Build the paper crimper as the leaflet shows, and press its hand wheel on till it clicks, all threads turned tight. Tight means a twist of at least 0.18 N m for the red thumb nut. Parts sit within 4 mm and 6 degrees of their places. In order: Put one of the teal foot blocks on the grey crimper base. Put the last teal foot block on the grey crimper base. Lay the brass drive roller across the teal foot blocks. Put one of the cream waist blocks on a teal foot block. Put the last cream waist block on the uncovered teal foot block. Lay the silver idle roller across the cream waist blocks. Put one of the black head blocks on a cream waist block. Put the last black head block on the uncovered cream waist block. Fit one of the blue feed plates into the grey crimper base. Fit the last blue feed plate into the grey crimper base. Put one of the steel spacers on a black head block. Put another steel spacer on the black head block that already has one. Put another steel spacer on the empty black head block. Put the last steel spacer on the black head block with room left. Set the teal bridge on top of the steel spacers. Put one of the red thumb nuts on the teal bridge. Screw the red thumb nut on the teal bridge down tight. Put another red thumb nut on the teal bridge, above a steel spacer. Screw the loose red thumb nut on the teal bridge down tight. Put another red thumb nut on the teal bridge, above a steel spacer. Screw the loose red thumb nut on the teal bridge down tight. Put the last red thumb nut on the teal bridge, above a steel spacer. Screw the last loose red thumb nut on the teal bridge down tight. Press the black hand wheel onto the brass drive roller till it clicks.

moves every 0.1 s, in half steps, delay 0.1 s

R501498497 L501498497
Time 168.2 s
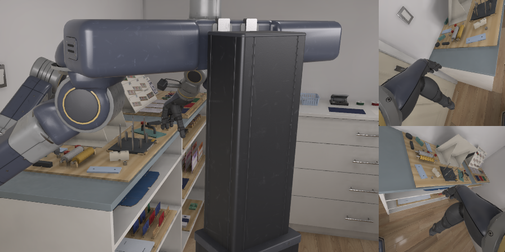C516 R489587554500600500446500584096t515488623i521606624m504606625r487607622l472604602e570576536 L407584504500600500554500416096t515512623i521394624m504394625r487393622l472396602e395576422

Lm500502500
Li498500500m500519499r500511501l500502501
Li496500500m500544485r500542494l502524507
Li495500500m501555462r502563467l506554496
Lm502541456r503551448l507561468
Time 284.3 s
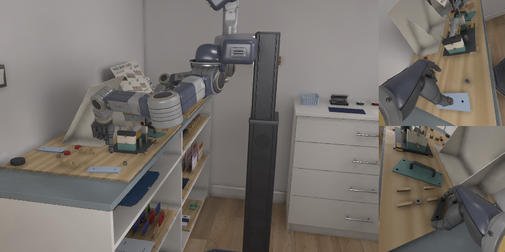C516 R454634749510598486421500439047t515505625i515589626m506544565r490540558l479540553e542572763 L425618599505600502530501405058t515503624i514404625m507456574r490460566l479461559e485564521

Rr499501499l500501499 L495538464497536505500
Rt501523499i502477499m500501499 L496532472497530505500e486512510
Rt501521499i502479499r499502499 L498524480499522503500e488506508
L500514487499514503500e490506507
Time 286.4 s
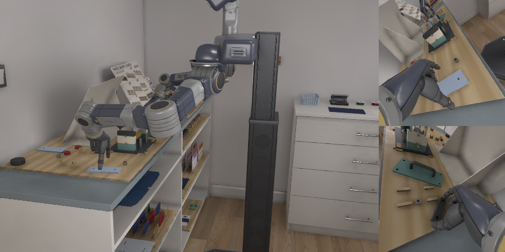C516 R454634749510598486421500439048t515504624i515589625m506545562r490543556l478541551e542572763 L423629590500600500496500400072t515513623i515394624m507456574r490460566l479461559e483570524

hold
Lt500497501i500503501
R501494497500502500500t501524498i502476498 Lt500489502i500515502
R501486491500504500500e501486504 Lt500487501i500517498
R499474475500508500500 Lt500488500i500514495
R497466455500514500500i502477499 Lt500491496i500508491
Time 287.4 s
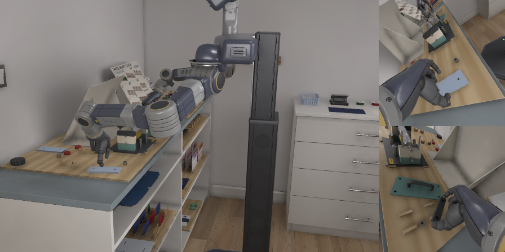C516 R452624735508598485411500454048t515504624i515589625m506545562r490543556l478541551e546564764 L423629590500600500496500400039t516491617i516417615m507456574r490460566l479461559e483570524

R490442407500534500500 Lt500494498i500506499m500500499r500500499l500500499
R489440409498534501500 Lt500498499i500501500m499500500r500500501l501500500
R489440409498534501500 Lt500496500i500504499m500500499r500500499l500500499
R491442409498534501500t502524498i502476498 Lt500493499i500506498m500500497r500500497l501500497
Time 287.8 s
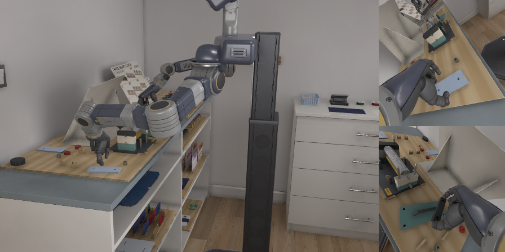C516 R449613717505599484403501474048t515504624i515589625m506545562r490543556l478541551e541547765 L423629590500600500496500400034t515487615i516421614m507456573r490460565l479461559e483570524

R491448409498534501500e423466488 Lt500501497i500497500m500500501r500500501l500500501
R489456411498534501500e410496486 Lt500504497r500500501
R488474416498532501500 Lr500500502l500500502
R490494419500528500500t501523499i501479499
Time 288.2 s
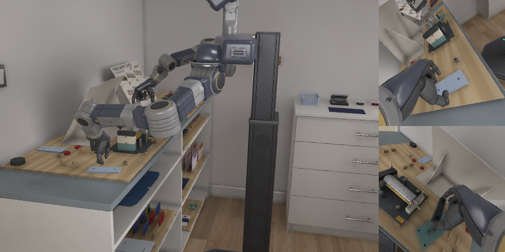C516 R446600695500599483400500502048t515504624i515589625m506545562r490543556l478541551e524538763 L423629590500600500496500400033t515486613i515420613m506457573r490460566l479461559e483570524

R493506431500524500500t501521499i501480499
R496512447498518501500t501520499i501481499
R499510469498512501500e452502473
R500506485500506500500t501519500i501482500
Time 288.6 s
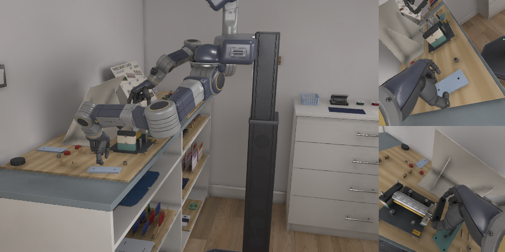C516 R444601680496598483402500519048t515504624i515589625m506545562r490543556l478541551e503539756 L423629590500600500496500400037t515489612i516418614m506456574r490460566l479461560e483570524

hold
Rt501518500
Rt501523499i501477499
Rt502531497i502469497
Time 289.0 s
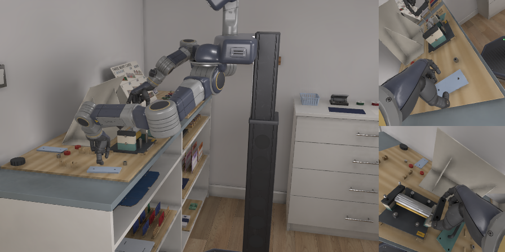C516 R444602678496598483402500522048t515504625i515590626m506545562r490543556l478541551e500539754 L423629590500600500496500400037t515489612i516418614m506456574r490460566l479461560e483570524

Rt502533496i502467496
hold
R504500501 L503498501
R505500503 L503498503
Rt502531497i503469497
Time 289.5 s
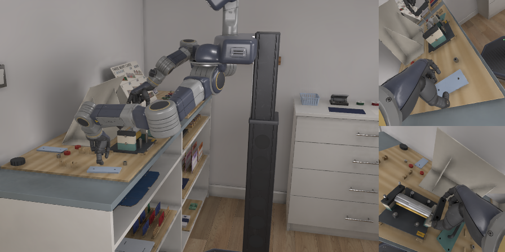C516 R444602678496598483402500522047t515505625i514589625m506545562r490543556l478541551e500539754 L423629590500600500496500400037t515489612i516418614m506456574r490460566l479461560e483570524

Rt502530497i503470497
hold
hold
hold
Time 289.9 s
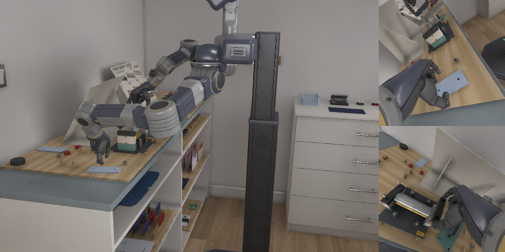C516 R444602678496598483402500522047t515505625i515589626m506545562r490543556l478541551e500539754 L423629590500600500496500400037t515489612i516418614m506456574r490460566l479461560e483570524

R502500499501500497500t501529497i502471497
R502504499503500497500
R502506499
R502510499
R503510501
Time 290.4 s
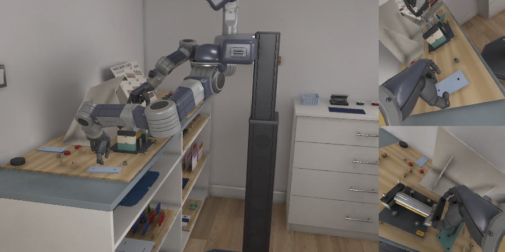C516 R444603678497599485402501522047t515505625i514589625m506545562r490543556l478541551e499539753 L423629590500600500496500400037t515489612i516418614m506456574r490460566l479461560e483570524

R503510501
R503510501
R502510499
R502508499
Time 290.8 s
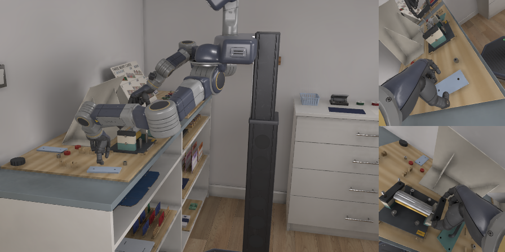C516 R444605678497599484402501522047t515505625i514589625m506545562r490543556l478541551e499540753 L423629590500600500496500400037t515489612i516418614m506456574r490460566l479461560e483570524

R503506501
hold
R503500501
hold
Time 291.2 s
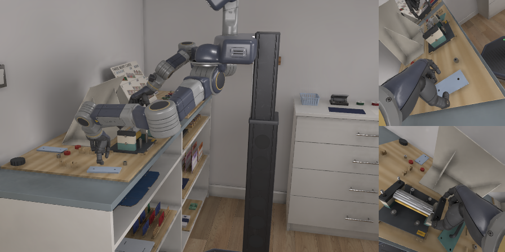C516 R444607678497599484402501522047t515505625i514589625m506545562r490543556l478541551e499542753 L423629590500600500496500400037t515489612i516418614m506456574r490460566l479461560e483570524

hold
R502510499
R502522499
R503532501e496518501
R503532501t501521499i502479499e496518499
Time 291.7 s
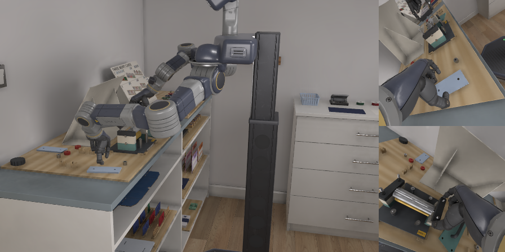C516 R444610678497599484402501522047t515505625i514589625m506545562r490543556l478541551e498543753 L423629590500600500496500400037t515489612i516418614m506456574r490460566l479461560e483570524

R503524501t500507500i500493500e495514497
R503514501t500499500i500501500
R503506501t500498500i500502500
Rt500497500i500503500
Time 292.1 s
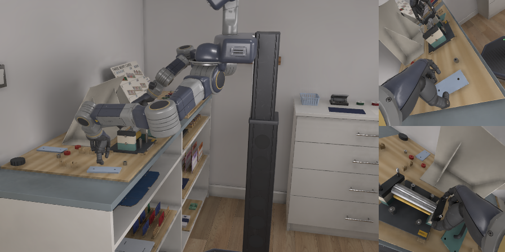C516 R444615678498599484402501522049t515503624i514590625m506545562r490543556l478541551e497546753 L423629590500600500496500400037t515489612i516418614m506456574r490460566l479461560e483570524

Rt500497500i500504500
Rt500496500i500504500m500499505r500498504l500500503
Rm500498507r500499504l500499503
Rm500499508r500498507l501498506 L503500501
R505490503500498500500m500500506l500499503 L504510499
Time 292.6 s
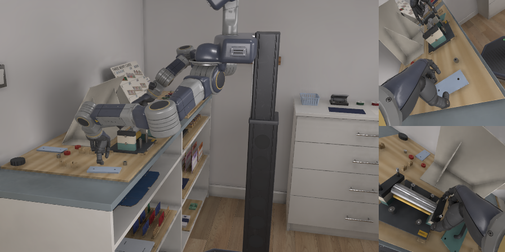C516 R444615678497599484402501522056t515498624i514596625m506544565r490542558l478541553e497547753 L423629590500600500496500400037t515489612i516418614m506456574r490460566l479461560e483570524

R507480508m500500505r500500504l500500503 L504522499
R513458523503494501500r500500502l500500502 L502536499
R521436540504488501500r500500502 L503542501
R532426561506484498500e598460541 L504532501
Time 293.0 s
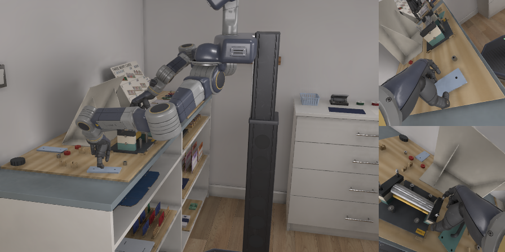C516 R445610680498599485402500520057t515497624i514596625m506543574r490541564l478540558e501543755 L423634590500600500497500400037t515489612i516418614m506456574r490460566l479461560e484573525

R542422581508482498500r500500501l501500501e628500548 L504516501t500495495i500504494
R550428595508480500500e648512540 Lt501487494i501512494
R552438601508480500500r500500501 Lt502488495
R553448603508480500500l500499501 L500500500t500499500i500501500
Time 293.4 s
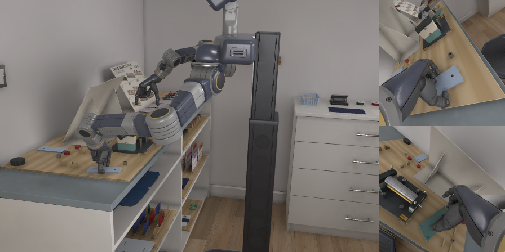C516 R452596694500599490400500508057t515497624i514596625m506543574r490540565l479540559e528539764 L423638590500600500496500400033t515486610i516421610m506456574r490460566l479461560e484576525

R550460602510480499500 Lt500499500i500502499m500500498r500500498l500499498
R545482593508480500500e608532485 Lt499498500m500500497r500500497l501500497
R539500580506482500500e585538482 Lt500496498i501504498m500500497
R529510558506488500500e557534487 Lm500500497r500500497l500499498
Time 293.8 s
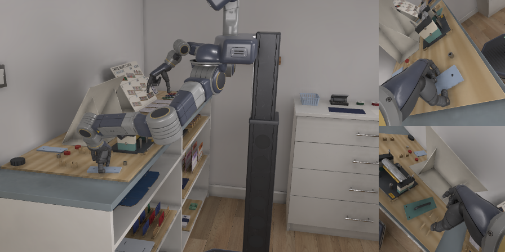C516 R463586717500600497400500494057t515497624i514596625m506543574r490540566l478539560e558543763 L423638590500600500496500400028t516483608i516424608m506456573r490460565l479461558e484576525

R519512534504494501500e532520490 Lr500499498
R509506514 Lm500500498l500499499
Lt501494498i501506498m500500498r500499498l500500499
hold
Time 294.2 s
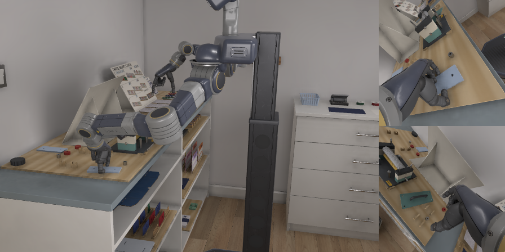C516 R468588728500600499401500486057t515497624i514596625m506543574r490540566l478539560e567548760 L423639590500600500496500400028t516483607i516424608m506456570r490459562l479460556e484576525

R502500499 Lt501492498i501508498m500500497r500499498l500500498
hold
L502496499t500492498i501510498m500499498r500499498l500499498
L502494499
